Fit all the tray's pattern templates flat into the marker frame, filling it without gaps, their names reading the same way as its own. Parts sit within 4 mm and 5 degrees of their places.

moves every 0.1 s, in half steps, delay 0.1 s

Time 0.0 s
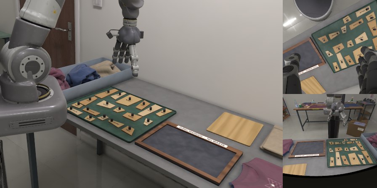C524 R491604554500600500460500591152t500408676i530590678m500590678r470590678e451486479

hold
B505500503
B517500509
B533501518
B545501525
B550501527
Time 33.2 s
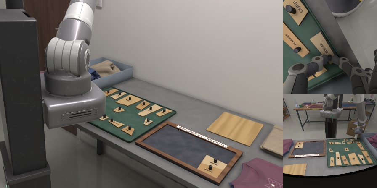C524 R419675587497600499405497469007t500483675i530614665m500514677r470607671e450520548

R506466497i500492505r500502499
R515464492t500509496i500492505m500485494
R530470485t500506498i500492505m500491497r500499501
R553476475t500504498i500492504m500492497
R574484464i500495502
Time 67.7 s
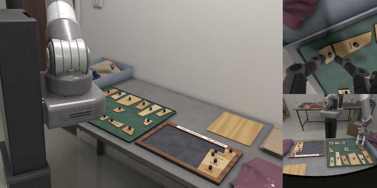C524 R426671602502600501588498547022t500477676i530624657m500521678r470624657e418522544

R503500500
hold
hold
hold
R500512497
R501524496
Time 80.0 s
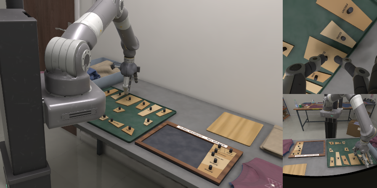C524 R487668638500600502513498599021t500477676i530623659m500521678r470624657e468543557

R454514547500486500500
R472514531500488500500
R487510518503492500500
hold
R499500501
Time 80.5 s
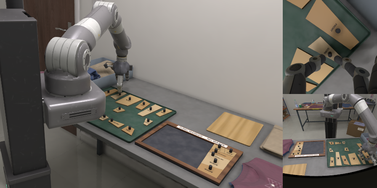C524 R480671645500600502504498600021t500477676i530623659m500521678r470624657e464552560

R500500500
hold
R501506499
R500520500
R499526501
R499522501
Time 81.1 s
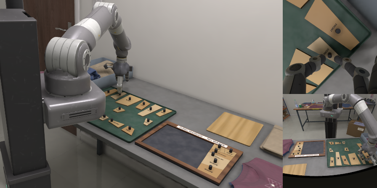C524 R480673646500600503504497600021t500477676i530623659m500521678r470624657e464553560

R500512500
hold
hold
Rt500503500i500502498m500496500
Rt500504500
Rt500504500m500496500
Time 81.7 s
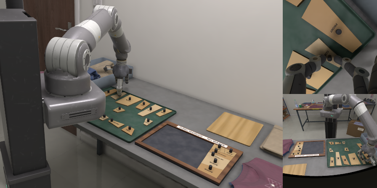C524 R480676646500600502504498600017t500479676i530622660m500519678r470624657e465556561

Rt500504500m500496500
Rt500504500m500496500
Rt500504500m500496500
Rt500499500m500499500
Rt500504499i500502498m500492497r500498502
Rt500508496i500498502m500485493r500493506
Rt500512495i500494505m500482492
Ri500492506r500492506
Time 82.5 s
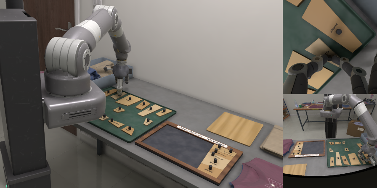C524 R480676646500600502504498600008t500483675i530620662m500514677r470620661e465556561

R500492500i500491506m500482493r500492506
R501482499i500493505r500492506
R503470497i500492505r500492505
R507464493i500492505r500492505
R515466481r500492505
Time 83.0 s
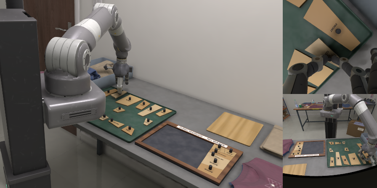C524 R480672646500600503504497600007t500483675i530609669m500514678r470610668e465552560

R527472465i500495503m500483492r500492505
R546478444i500496502r500493504
R558484428
R565492421
R566498419i500498501r500498501
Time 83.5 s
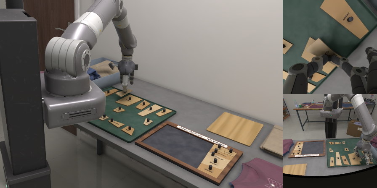C524 R492665632500600503504497600007t500483675i530600674m500514677r470599675e473535552

R564500418497500500500
R565500418
R566500419
R566500419e537472466
R566500419e535474465
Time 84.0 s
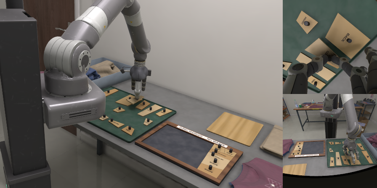C524 R510665609500600503504497600007t500483675i530599675m500514677r470597676e484525543

R565500418e540478463
R566498419e541480461
R566498419e541482461
R566500419e541484459
R566500419e541488459
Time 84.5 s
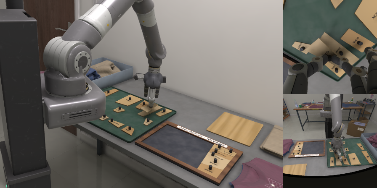C524 R528665587500600502504498600007t500483675i530599675m500514677r470597676e495519531

R566500419
R565500418
R565500418
R565498421
R566498419
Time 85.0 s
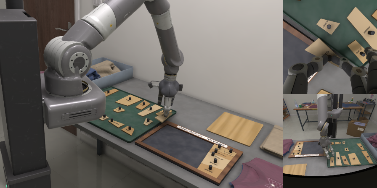C524 R546665564500600502504498600007t500483675i530599675m500514677r470597676e507517518

R566500419
R566500419
R566500419
R565500418
R565500418
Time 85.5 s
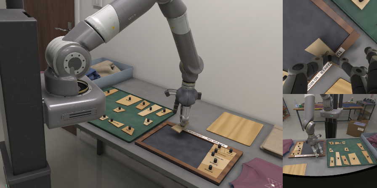C524 R563665544500600502504498600007t500483675i530599675m500514677r470597676e515517507

R566500419
R563500422
R555502431
R546506441
R531516460
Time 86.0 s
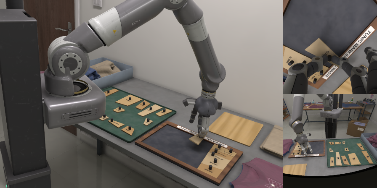C524 R582666521500600502504498600007t500483675i530599675m500514677r470597676e525521491

R519524477
R509526490
R504522496
R501512499499500499500
hold
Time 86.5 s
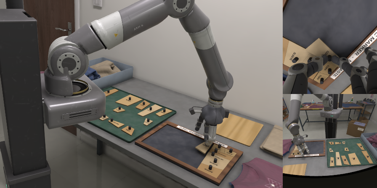C524 R586671517500600502504498600007t500483675i530599675m500514677r470597676e529525490

hold
hold
R500504500500502500500
R500506503
R500510503
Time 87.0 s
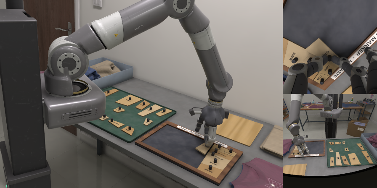C524 R586672517500600501504499600007t500483675i530599675m500514677r470597676e529526491

R499510501
R500510500
R503506500
R506502500
R507500501
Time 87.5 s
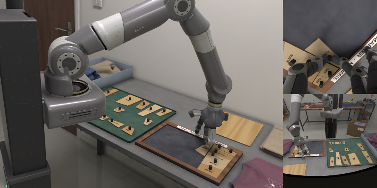C524 R586675517500600501505499600007t500483675i530599675m500514677r470597676e530528491

hold
hold
hold
Rt500506498m500491497
Rt500500499m500499500
Rt500498500m500501500
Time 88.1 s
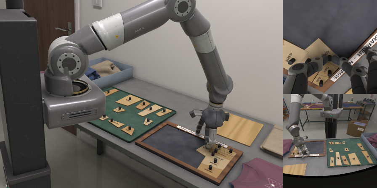C524 R587675517500600501505499600008t500483675i530599675m500514678r470597676e530528491

Rt500497500m500503500
Rt500497500m500504500
Rt500497500
Rt500497500
hold
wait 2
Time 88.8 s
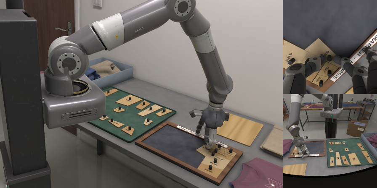C524 R587675517500600501505499600018t500477675i530599675m500519678r470597676e530528491

R500494500t500499500
R500482500
R497474503i500511494m500502500r500511494
R495470512i500516490r500516490
R487474529501498501500i500515490m500502500r500520487
R475486548501496501500i500512491r500514490
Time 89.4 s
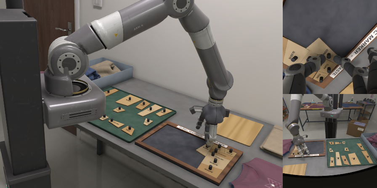C524 R586670518501600502505498600020t500477675i530607670m500520678r470606671e528525491

R465494568500494500500t500500501i500511491m500501500r500511491e479492546
R457498585500494500500i500509493r500507494
R453500593500494500500i500506495
R452500594500494500500
R453500593500494500500r500501499
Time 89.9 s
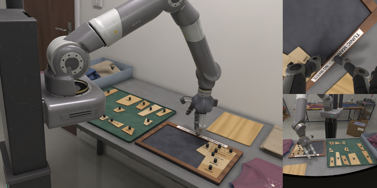C524 R575668540500600502499498600021t500476676i530624658m500521678r470624658e521523505

R452500594500496500500i500503497
R452500594500496500500
R453500593500494500500
R454500594500494500500
R452500594500494500500
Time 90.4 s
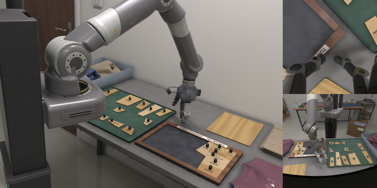C524 R563668564500600502495498600021t500477676i530622659m500521678r470625657e515525517

R452500594501494501500
R452500594501494501500
R457502588501494499500
R462508577501494499500
R470512559
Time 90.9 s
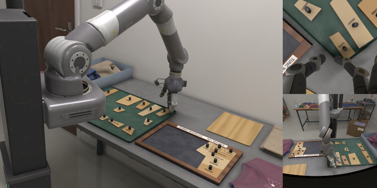C524 R549668592500600502488498599021t500477676i530622659m500521678r470625657e505532533

R482514538501496501500
R490510520
R496504507
R499500501501500499500
hold
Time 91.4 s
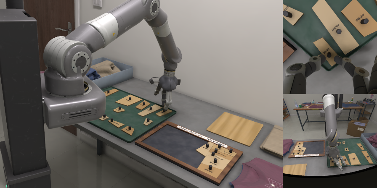C524 R545671599499600502486498599021t500477676i530622659m500521678r470625657e504536536

hold
R501512499
R501526499
R501526499
R501518499
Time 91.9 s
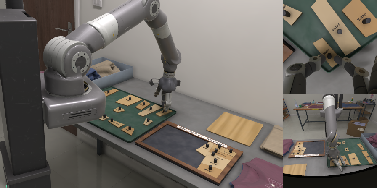C524 R545673599500600502486498599021t500477676i530622659m500521678r470625657e505538537

R501508499
hold
Rt500499500
hold
Rt500504500i500503497m500496500
Rt500505500m500495500
Rm500495500
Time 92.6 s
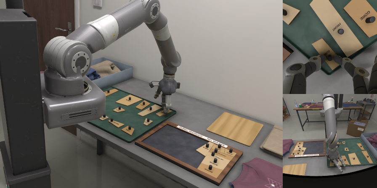C524 R545676599500600502486498599020t500477676i530622659m500521678r470625657e505539537

Rt500505500i500503497m500495500
Rt500505500m500495500
Rt500505500m500499500
Rt500503498i500503498m500493497r500499501
Rt500507497i500499501m500486494r500493506
R499502501t500511495i500494504m500480491
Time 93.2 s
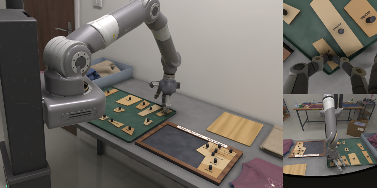C524 R545676599500600502486498599009t500483676i530622659m500515678r470624657e505539537

R499492501i500492506r500492506
R500482500t500512495i500492506m500481492r500492506
R501472496i500492505r500492506
R504464490i500492505r500492505
R510466477i500492505r500492505
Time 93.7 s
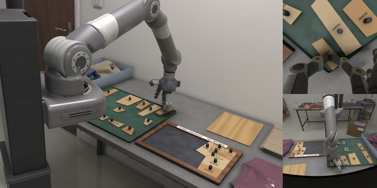C524 R545672599500600502486498599007t500483675i530612667m500514678r470613666e505537536

R518470460i500492505r500492505
R530480435i500492505r500492505
R538486418i500492504r500492504
R539494411
R539498411i500496502r500496502
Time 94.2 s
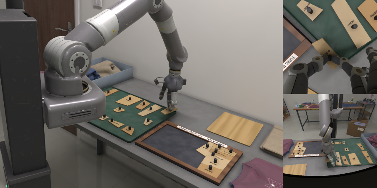C524 R551665585500600503486497599007t500484675i530600674m500514678r470601674e508527527

R540500412i500497501r500496502
R542500410
R542500411e519486458
R540500409497500500500e519488458
R539498411e522490452
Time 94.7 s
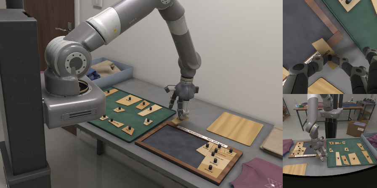C524 R563665560500600503486497599007t500484675i530595676m500514678r470595676e515522514

R540498412e522492450
R539500411e522494450
R540500412e521496451
R535504421
R530508435
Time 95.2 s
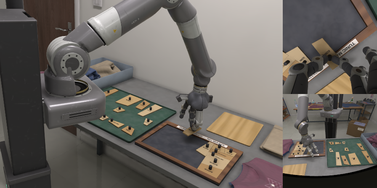C524 R574665535500600502486498599007t500484675i530595676m500514678r470595677e521520500

R521514454
R513522471
R505526486
R503524494
R501514499
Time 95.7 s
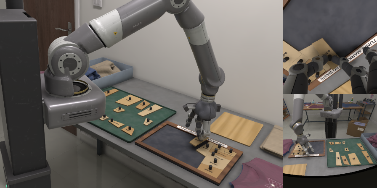C524 R579671524500600502486498599007t500484675i530595676m500514678r470595677e526524494

hold
hold
R499506501500500497500
R500514500
R500512500
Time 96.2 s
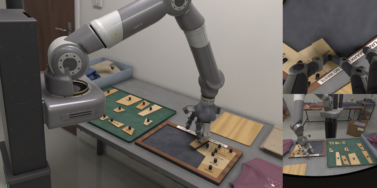C524 R579673524501600502486499599007t500484675i530595676m500514678r470595677e527525495

R506506500
R506504500
R506502500
hold
hold
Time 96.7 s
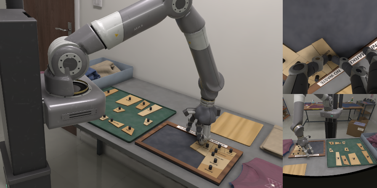C524 R580674524501600502486499599007t500484675i530595676m500514678r470595677e527526495

hold
Rt500506498m500491497
Rt500501500m500499500
Rt500498500m500501500
Rt500497500m500502500
Rt500496499m500503499
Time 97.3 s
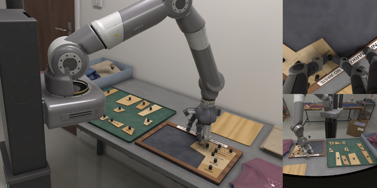C524 R580674524501600502486499599011t500481676i530595676m500516678r470595677e527526495

Rt500495500i500509496m500505500r500509496
Ri500517491m500505500r500517491
Ri500517490r500517490
Ri500516489r500514490
Ri500514490r500512491
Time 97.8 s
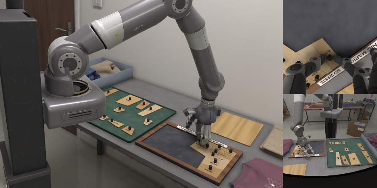C524 R580674524501600502486499599021t500477676i530611667m500521678r470611668e527526495

R500494500i500511492r500511491
R500482500i500506495r500508493
R497472503i500502498r500505496
R493468510i500501499
R483476528i500504497
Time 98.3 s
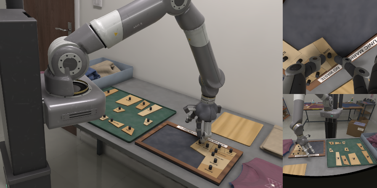C524 R580669525501600502486498599022t500477676i530622660m500522678r470625657e525522494

R469488545
R457496564i500502498
R448498577
R443500583
R441500585501500501500
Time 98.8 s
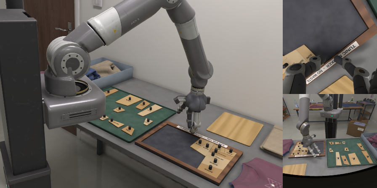C524 R569667540501600502486499599022t500477676i530625657m500522678r470625657e520520502

R443500586
R444500584
R441500585
R441500585
R443500586
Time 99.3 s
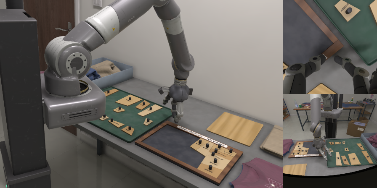C524 R553668564500600502486498599022t500477676i530625657m500522678r470625657e512521516

R444500584
R443500583
R444498584e460514550
R444500584e460518550
R441500585e462520547
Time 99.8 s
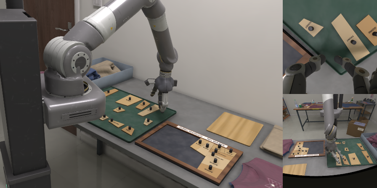C524 R535668590500600502486498599022t500477676i530625657m500522678r470625657e499525533

R443500586e464524543
R443500586e464528543
R447504579e466530540
R452508570501500501500e470532535
R464512554
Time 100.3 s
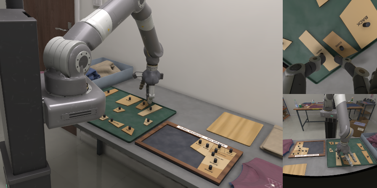C524 R521668610500600502486498599022t500477676i530625657m500522678r470625657e491531542

R477514536
R488510519
R495504506
hold
hold
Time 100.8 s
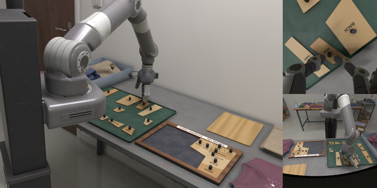C524 R516671617500600502486498599022t500477676i530625657m500522678r470625657e487537547

hold
R500512500
R500524500
R500526500
R500518500
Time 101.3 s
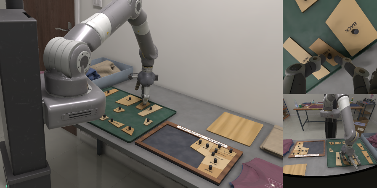C524 R516674617500600502486498599022t500477676i530625657m500522678r470625657e488538548

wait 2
R500502500
hold
Rt500504500m500496500
Rt500505500m500495500
Rm500495500
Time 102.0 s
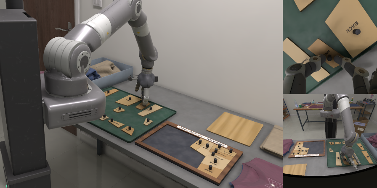C524 R516676617500600502486498599019t500478676i530625657m500520678r470625657e488540548

Rt500505500m500495500
Rt500504500m500495500
Rt500499500m500495500
Rt500502499i500499501m500495498
Rt500507497i500494505m500489495r500497503
Rt500512495i500493506m500483492r500493506
Rt500513495i500492506m500482492r500491508
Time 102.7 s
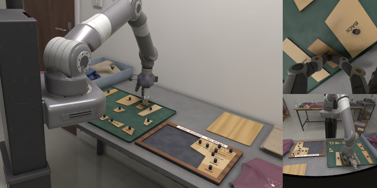C524 R516676617500600502486498599009t500482676i530623658m500514678r470624658e488540548

R500498500i500492506r500492506
R500492500i500492506r500492506
R501482499i500492505m500482492r500493505
R501470496i500492505
R504464493i500492505
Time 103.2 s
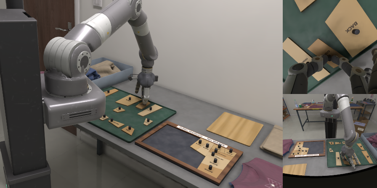C524 R516674617500600502486498599007t500483675i530611668m500513678r470608670e488539548

R510464477i500492505r500501499
R518472457i500492505
R530480435
R538486418
R540492406
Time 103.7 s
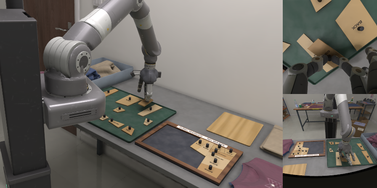C524 R521666608500600503486497599007t500483675i530599675m500513678r470603673e490529542

R540498403
R541500405
R541500405
R541500405
R541498405
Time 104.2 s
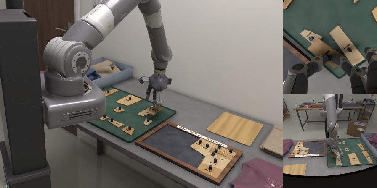C524 R533665579500600503486497599007t500483675i530598675m500513678r470603674e501517525

R541500405
R543500403
R543500403497500500500
R541498405
R538500405
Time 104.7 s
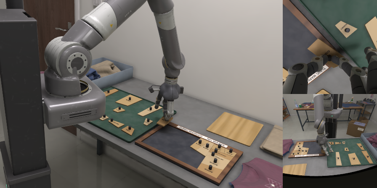C524 R545665553500600502486498599007t500483675i530598675m500513678r470603674e509513511

R540500404
R543500403
R541500405
R541500405
R541500405
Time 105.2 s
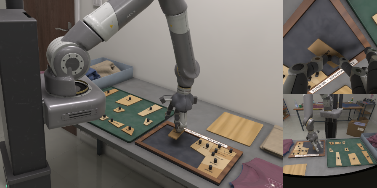C524 R556665526500600502486498599007t500483675i530598675m500513678r470603674e516511494

R541500405
R540500406e516502447
R535502418e515504454
R528506434e515508463
R521516454
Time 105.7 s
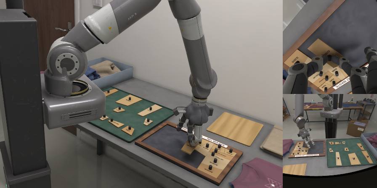C524 R567666502500600502486498599007t500483675i530598675m500513678r470603674e521512479

R513524471
R505526486
R501522496
R501512499
hold
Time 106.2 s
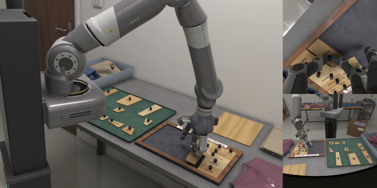C524 R570671496499600502486498599007t500483675i530598675m500513678r470603674e525516478

hold
hold
R499508501
R500516500
R503514497
